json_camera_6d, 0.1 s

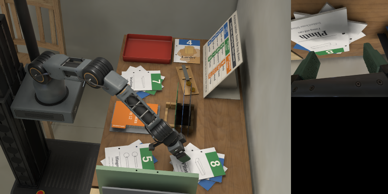R 159 227 1690, 51 50 70, -21 -71 67, 94. Base. Camera 1464, 0 -69 -73
{"arm": {"position": [0.159, 0.227, 1.690], "rotation": [-0.833, 0.488, 0.259, -0.211, -0.715, 0.667], "gripper": 0.094}, "base": [0.000, 0.000, 0.000]}

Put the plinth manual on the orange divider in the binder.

{"arm": {"position": [0.158, 0.227, 1.689], "rotation": [-0.833, 0.488, 0.259, -0.211, -0.715, 0.667], "gripper": 0.094}, "base": [0.056, 0.000, 0.001]}
